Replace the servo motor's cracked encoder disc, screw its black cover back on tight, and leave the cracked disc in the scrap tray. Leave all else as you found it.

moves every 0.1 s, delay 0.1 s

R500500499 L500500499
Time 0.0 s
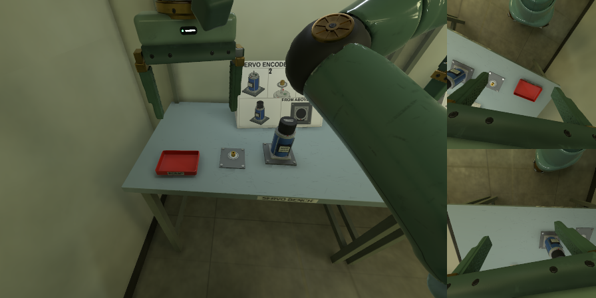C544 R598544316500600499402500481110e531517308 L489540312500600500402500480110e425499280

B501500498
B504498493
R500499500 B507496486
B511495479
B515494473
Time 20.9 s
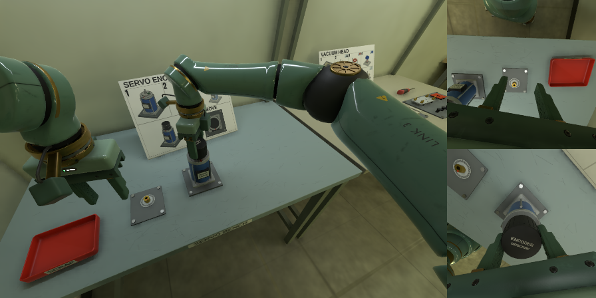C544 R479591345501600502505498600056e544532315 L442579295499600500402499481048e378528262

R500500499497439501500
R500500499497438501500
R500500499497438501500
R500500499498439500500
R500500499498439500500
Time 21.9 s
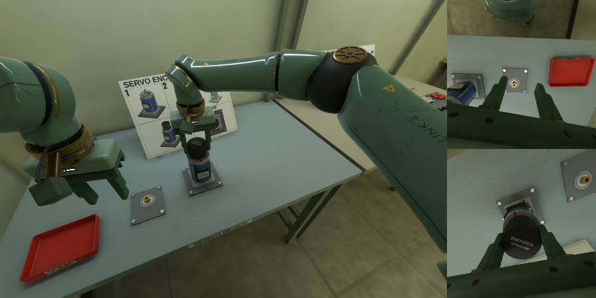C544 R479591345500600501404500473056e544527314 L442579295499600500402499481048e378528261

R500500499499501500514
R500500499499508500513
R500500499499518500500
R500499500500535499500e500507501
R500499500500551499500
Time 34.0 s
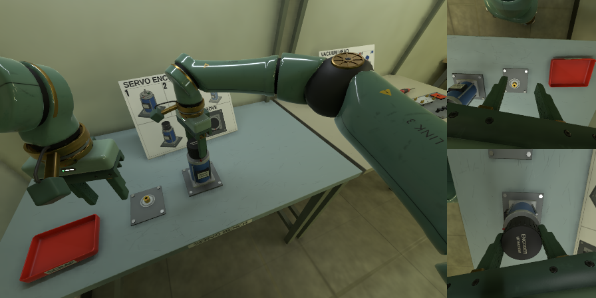C544 R478591345500600500436500577057e544529315 L442579295500600500402500481048e378528261

R500497500500449501500
R500497500500448501500
R499498499500449501500
R500499499500452501500
R501499499500469500500
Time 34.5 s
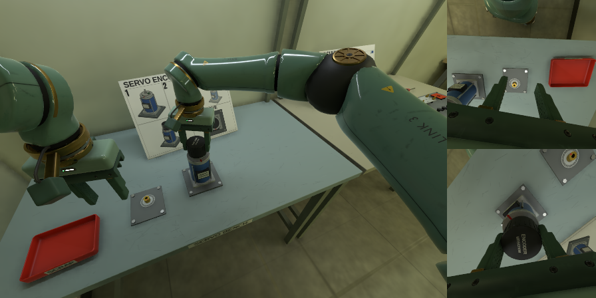C544 R478590345500600500400500500057e544527314 L442579295500600500402500481048e378528261

hold
hold
R500500500500500500500
hold
hold
R500494498500496500500
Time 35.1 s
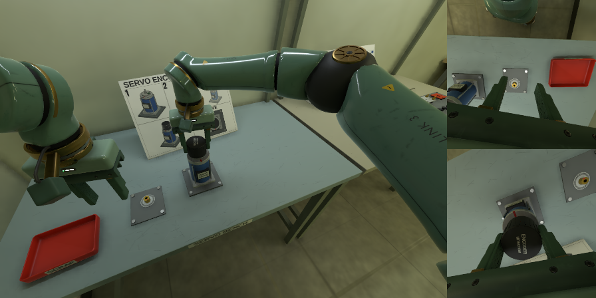C544 R478590345500600500404500473057e543526314 L442579295500600500402500481048e378528261

R500489498500493500500
R501483498500495500500
R503480500 L501500501
R512477502500501500500 L507500509
R525478504500503500500 L514500519
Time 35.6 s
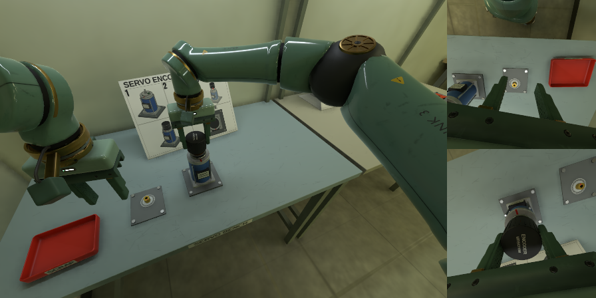C544 R479584345500600501406500467057e544523313 L442579295500600500402500481048e378528261

R540486508500505501500 L524500532
R552495510499507500500 L532501542e535502536
R557500510499507500500 L536502548e543505539
R558500510499507499500 L537502551e547506537
R558499510500508499500 L538501551e550504533
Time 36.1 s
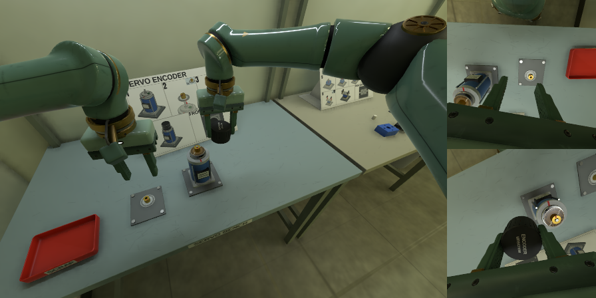C544 R500578349499600500403499476057e563518313 L455580313500600499402500481048e392529276

R557499510500508499500 L537501551e552505529
R555499510500507500500 L537501550501500500500e554507524
R550500509500506500500 L534503547
R540499507500505499500 L526506536
R528500504499504499500 L516510522
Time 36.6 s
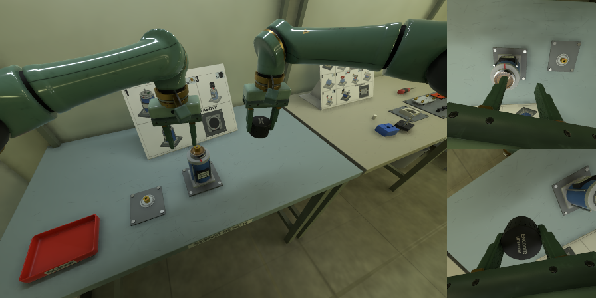C544 R528578354499600501401499488057e585518309 L474581339499600498402499481048e420531290

R514499502 L507507511
L502503504
hold
hold
hold
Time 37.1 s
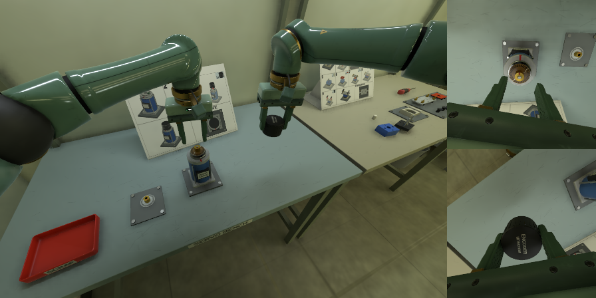C544 R536578356500600500400500492057e590518307 L478584345500600500402499481048e429534292

hold
L500499499
L500498499
hold
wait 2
L502507498
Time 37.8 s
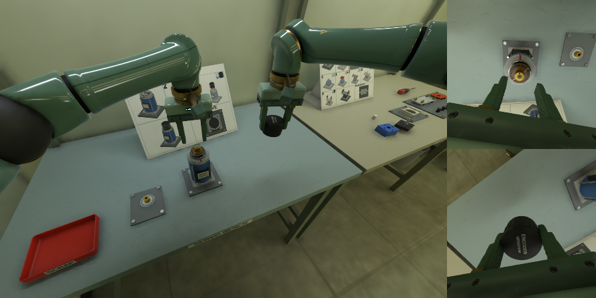C544 R536578356500600500400500492057e589518307 L478583345500600500402500481048e428534292

L503515497
L503519497
L502517498
L501512499
L500506500
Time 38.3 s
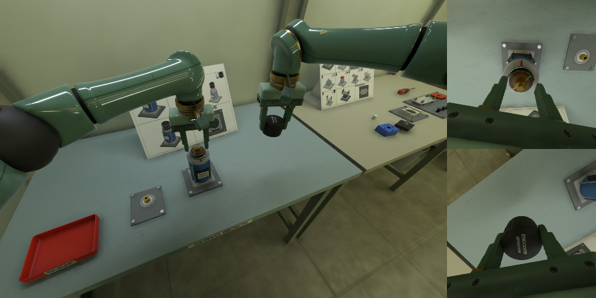C544 R536578356500600500400500492057e590518307 L479591344500600500402500481048e428538293

hold
L500500499
L500499499500500500460
L500499499500500500460
L500499500500500500460
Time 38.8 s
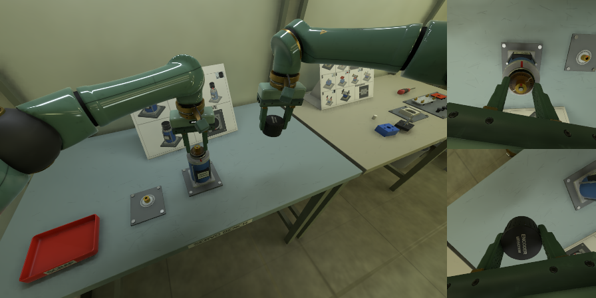C544 R536578356500600500400500492057e589518307 L479592344500600500402500481025e428539293

hold
hold
L499494499
L499488499
L500483499
L498480498
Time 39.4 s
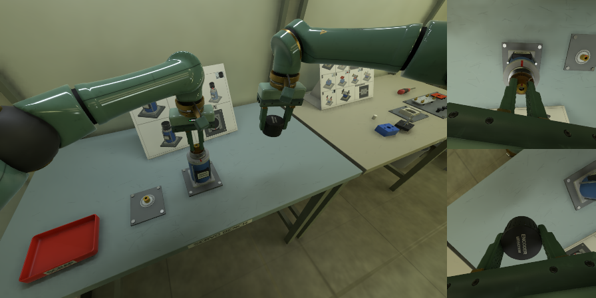C544 R536578356500600500400500492057e589518307 L479590344500600500402500481017e428537293

L488482491500499500500
L475487482500498500500
L463496474500497500500
R499499499501500500500 L455504468499496500500
L453511466499496500500
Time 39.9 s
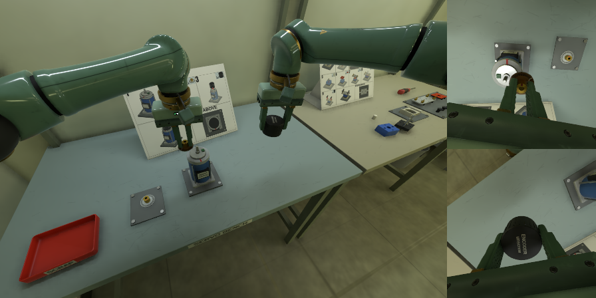C544 R536578356500600500400500492057e589518307 L470583338500600501402500478017e416532289

L453515466499496500500
L453518466499497501500e453513471
L454520467499496501500
L454520467499496500500
L454520467499496500500
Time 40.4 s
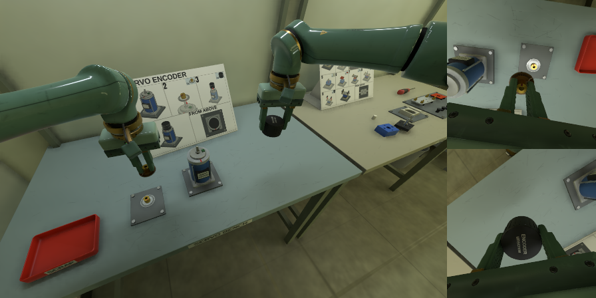C544 R536578356500600500400500492057e590519307 L446591321499600501404500472017e390537275

L453520467499497500500
L454521467499497500500
L454521467499496500500
L455520467499496501500
L454520467500496501500
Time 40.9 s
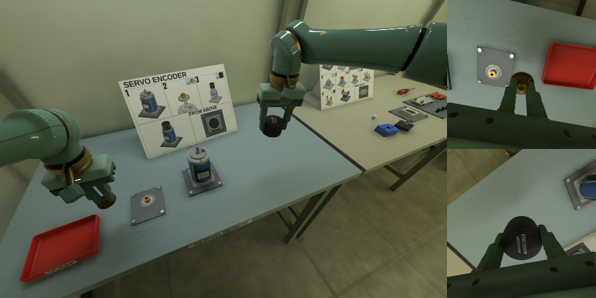C544 R536578356500600500400500492057e590519307 L422602305500600500406500465017e371544252

L454520468500496500500
L456520469500496500500
L461521472
L474522481500498501500
L486520490
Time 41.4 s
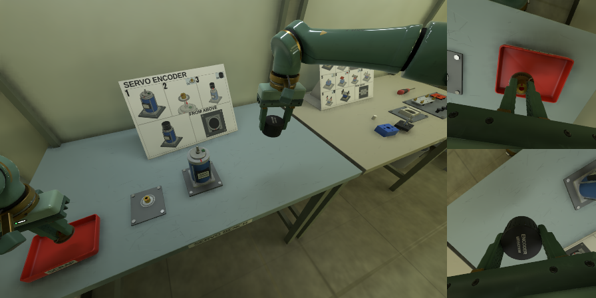C544 R536578356500600500400500492057e590519307 L399613289500600500408500460017e363546227

L495512496
hold
hold
hold
L500506500
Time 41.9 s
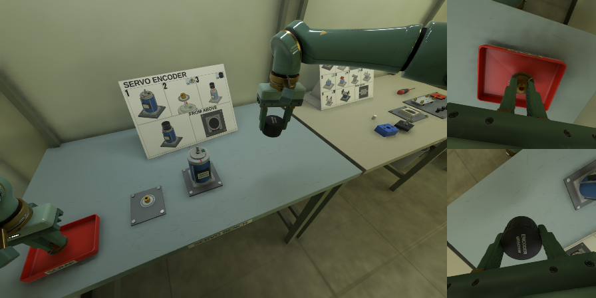C544 R536578356500600500400500492057e590519307 L395619286499600500409499459017e363547223

L500513500
L500517500
L500515500
L500510500
L501504499500500500531
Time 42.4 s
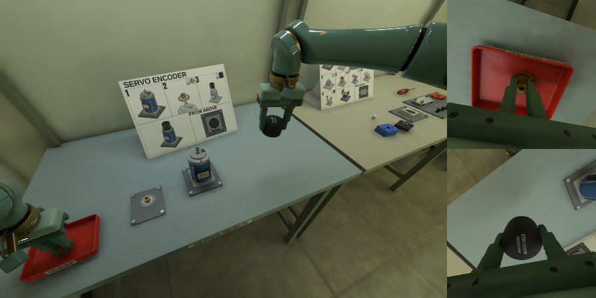C544 R536578356500600500400500492057e590519307 L395625286499600500409499459017e363549224

L500501499
hold
hold
L500498500
L500490500
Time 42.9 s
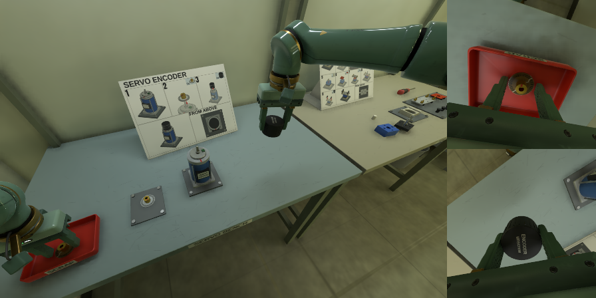C544 R536578356500600500400500492057e590519307 L395626286499600500409499459048e363549225

L502481501
L510475507500499500500
L520475515500498500500
L532484526500497500500
L539494532500497500500
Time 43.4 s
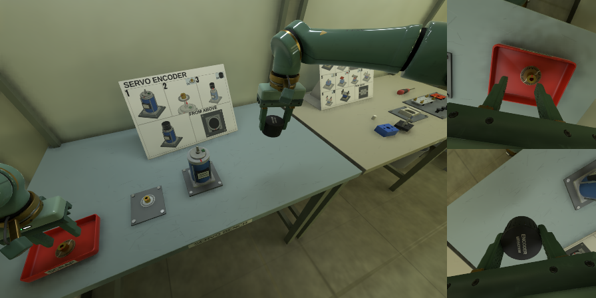C544 R536578356500600500400500492057e590519307 L401616291499600500410499457048e363548228

L542499535500497500500
L543499535500497499500
L544499534500496499500
L543499534500496500500
L541500533501497500500
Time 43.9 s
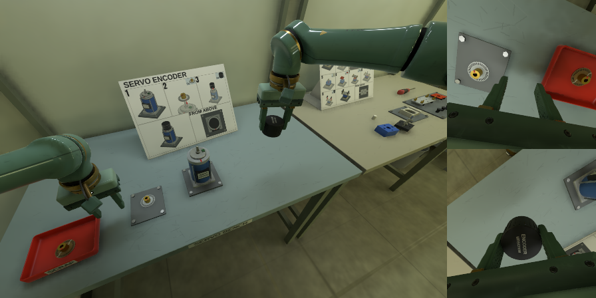C544 R536578356500600500400500492057e590519307 L423615309500600499413499451048e373551254

L537502530501497500500
L527506521
L516510513
L506509505
hold
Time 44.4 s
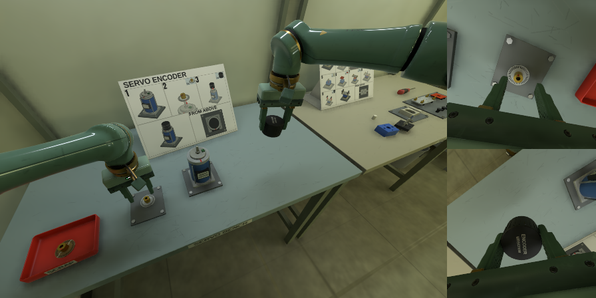C544 R536578356500600500400500492057e590519307 L437618320499600499415499448048e386553270

hold
hold
L502505500
L503511500500499499500
L503515500
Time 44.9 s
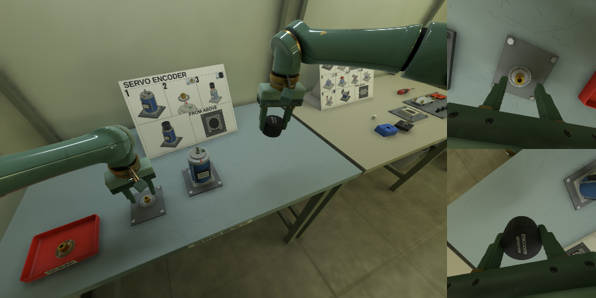C544 R536578356500600500400500492057e590519307 L438620320499600500415499448048e386554270

L502514500
L501510500
L500505500501500500460
L500501499501500500460
L500500499500500500473
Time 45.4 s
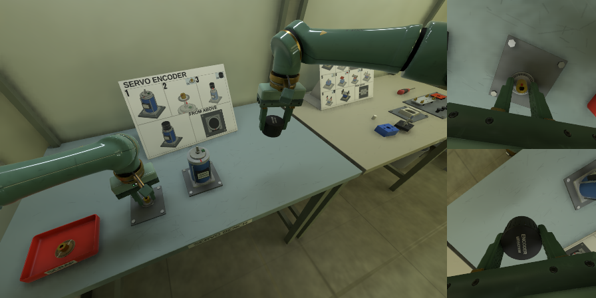C544 R536578356500600500400500492057e590519307 L439626321500600500415500448017e387558270

hold
L500498500
L500489500
L502478500500501501500
L510465505500504501500
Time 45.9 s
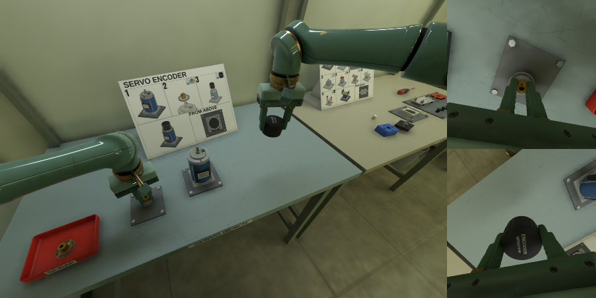C544 R536578356500600500400500492057e590519307 L439623321500600500415500448017e387557270

L520456510500507500500
L527452515500508500500
L531452517500509500500
L532452518500510500500
L533453519500511500500
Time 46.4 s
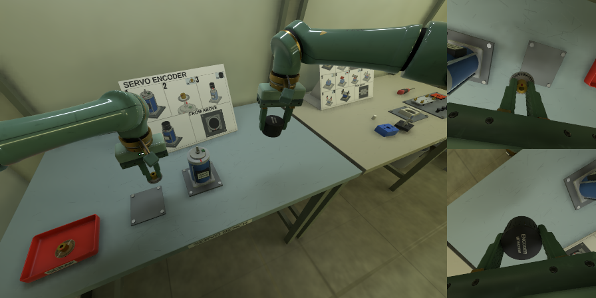C544 R536578356500600500400500492057e590519307 L451600328499600500409500459017e394544279

L537458521500511500500
L542466523500510500500
L545478526500509500500
L545490526501508500500
L535503520501505500500
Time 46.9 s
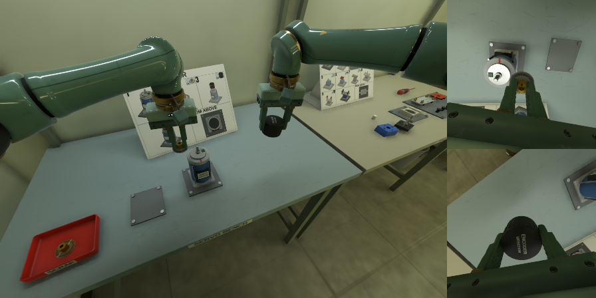C544 R536578356500600500400500492057e590519307 L471583340499600499403499476017e416533289

L521510512501503500500
L509508505
hold
hold
hold
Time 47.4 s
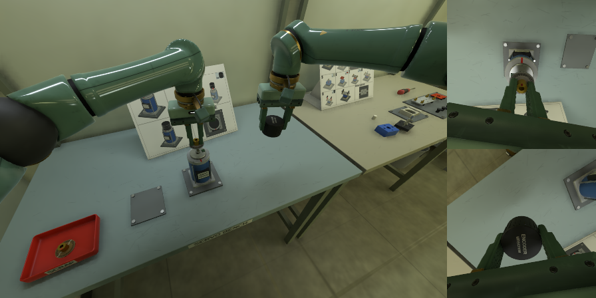C544 R536578356500600500400500492057e590519307 L480586345499600500402499480017e429535293

L500503500
L500505500
L500504500
L500503500
L500504499
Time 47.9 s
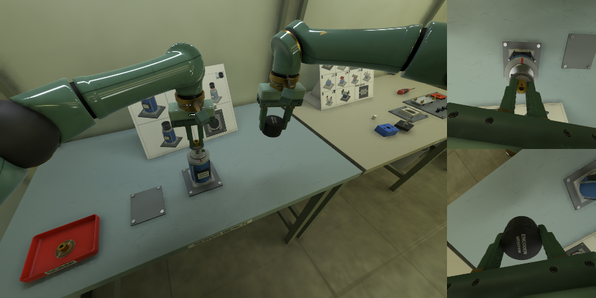C544 R536578356500600500400500492057e590519307 L480587345499600500402499480017e429536293

L500505499
L499505499
L499506500
L500507500
L500508500
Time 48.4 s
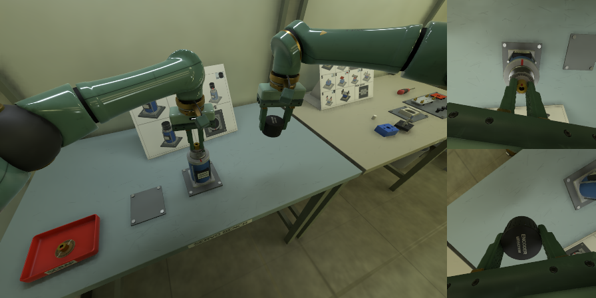C544 R536578356500600500400500492057e590519307 L479590345499600500402499480017e429537293

L500507500
L499505500
L499502500
hold
hold
L499502500500500500531
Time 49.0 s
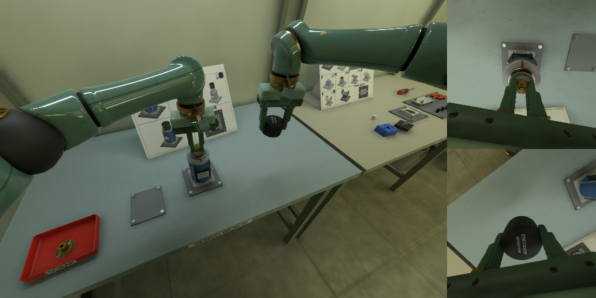C544 R536578356500600500400500492057e590519307 L480593345499600500402499480017e429539293

hold
hold
R500499500
L501497499
L501488499
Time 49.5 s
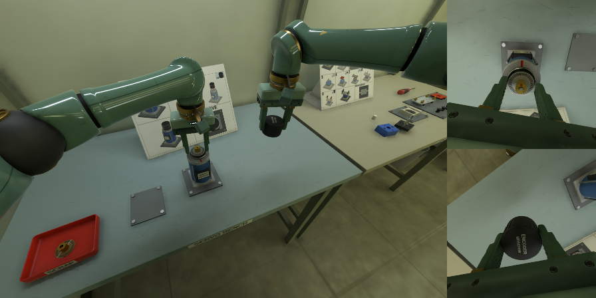C544 R536578356500600500400500492057e590519307 L479593345499600500402499480048e429540293

L498478498
L487473490
R498499499 L474474480
R489499497500499500500 L461482472
R477499495500497500500 L454489467e444496480
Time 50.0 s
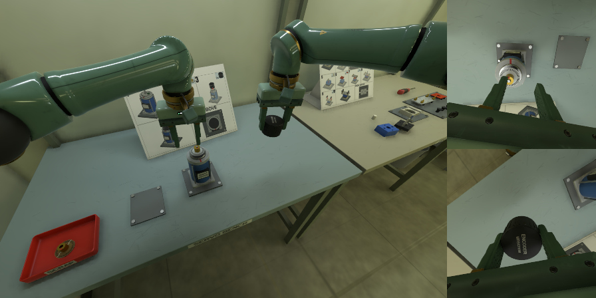C544 R535578356500600500400500492057e589519307 L472583340499600500402499480048e421533291

R462500492500496500500 L451494465
R450500490500495500500 L451495465
R444499489500493500500 L451495464
R441500488500493500500 L451495464
R440499488501493501500 L453495465
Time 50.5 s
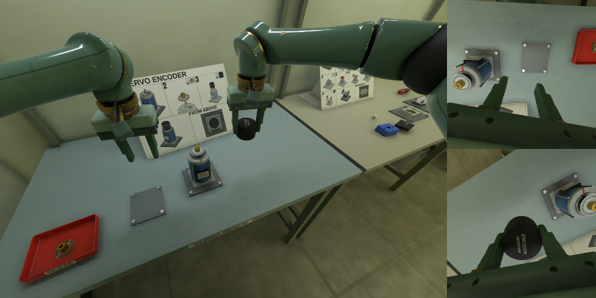C544 R512578351500600500402500482057e575518312 L447579322500600501402500480048e394531278

R440500488501493501500 L457495468
R441500488500493501500 L466496474
R444502488500494501500 L475497481
R460510492501495501500 L487499490
R477519496501497500500 L496500496
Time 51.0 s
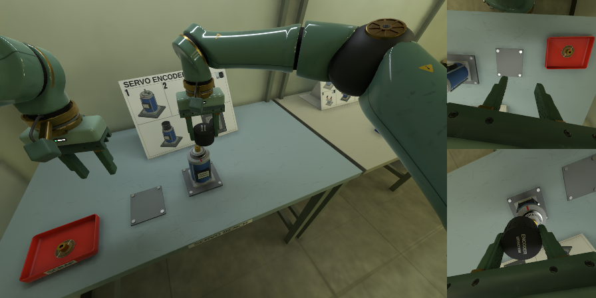C544 R482579345500600500404500471057e550519313 L430577309500600500402500480048e377530261

R492521499 L501500499
R498519500
R500514500
R501512499 L500499499501500500500
R501509499
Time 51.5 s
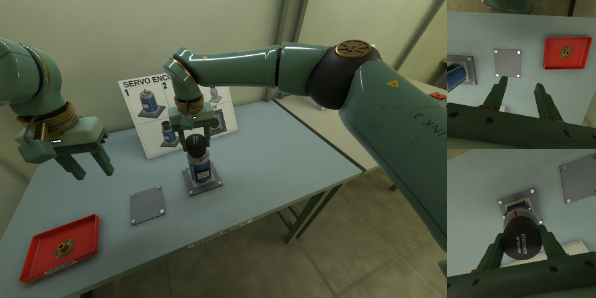C544 R478588345500600500405500469057e543525314 L429577309500600499402499480048e376530259

R501506500500501500500
R500503500500508500500
R499501500500518500500
R499500500500535500500
R499500500500551500500
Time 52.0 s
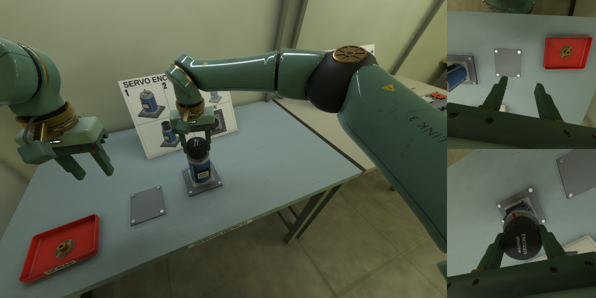C544 R478591345500600500401500487057e543527314 L429577309500600500402500480048e376530259

R498500500501560499500e501508501
R498500500501562499500
R498500500500563499500
R498500500500562499500
R499500500500562499500
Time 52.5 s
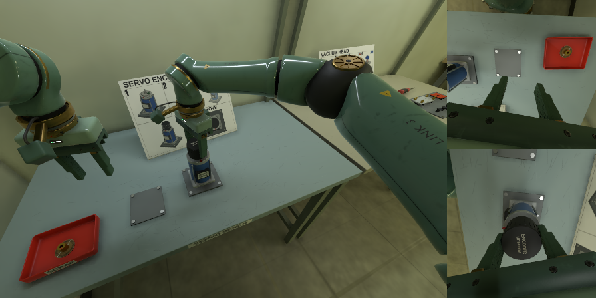C544 R478591345499600501442499581056e544530315 L429577309500600500402500480048e376530259

R499500500500562498500
R499500500499562498500
R499500500500562499500
R499500501500562499500
R499500501500563499500
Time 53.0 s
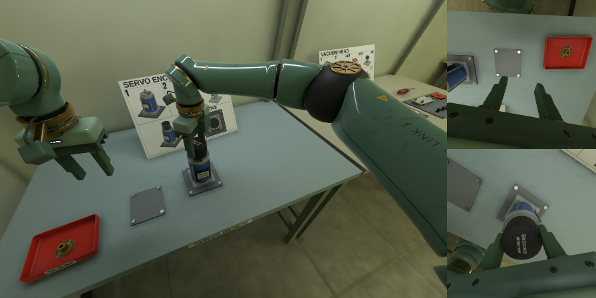C544 R478591345500600501547500588056e544532315 L429577309500600500402500480048e376530259

R499500501500562499500e499510501
R499500501500562499500
R499500501500562498500
R499500501500563498500
R500500500500562498500
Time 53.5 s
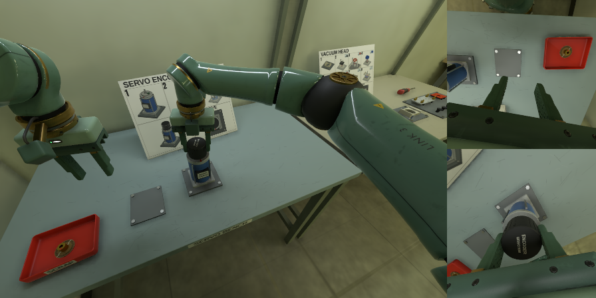C544 R478591345498600500600502496056e545536316 L429577309500600500402500480048e376530259

R500500500500562497500
R500500500499562497500
R499500500499562497500e495510498
R499500500498562498500 Le500505501
R499500500498559498500
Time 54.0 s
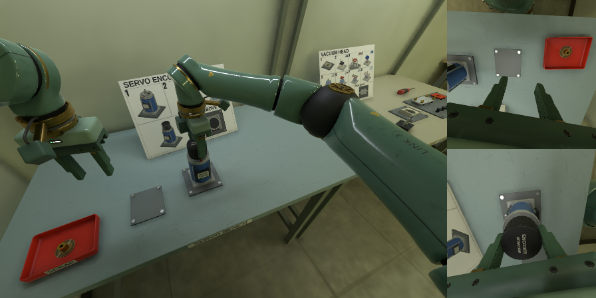C544 R479591345499600502540502408056e546541316 L429577309500600500402500480048e376530259

R499500500498537499500
R499500500498515499500
hold
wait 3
L499501501
hold
